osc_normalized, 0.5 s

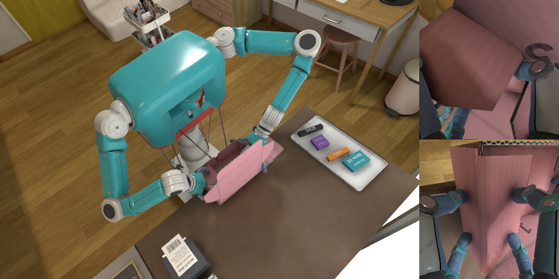R 348 -141 823, 3 53 -85, 74 56 37, 67, tips 0 -40 123, 41 0 123, 0 41 123, -40 0 123. L 362 58 790, -3 -70 -72, 4 72 -70, 39, tips 0 26 122, 100 0 104, 0 -27 123, -100 0 105. Base. Camera 741 -309 1739, -49 28 -82, 66 74 -14

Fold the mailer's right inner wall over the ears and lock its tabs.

[-0.012, -0.007, -0.089, -0.227, 0.004, 0.006, 0.14, 0.000, 0.039, -0.006, -0.047, 0.000, -0.006, 0.000, -0.035, -0.006, 0.057, 0.000, -0.010, 0.000, 0.000, 0.000, 0.000, 0.000, 0.000, 0.13, 0.000, 0.000, 0.000, 0.007, 0.000, -0.004, 0.000, 0.000, 0.000, -0.006, 0.000, 0.000, 0.000, 0.000, 0.000]
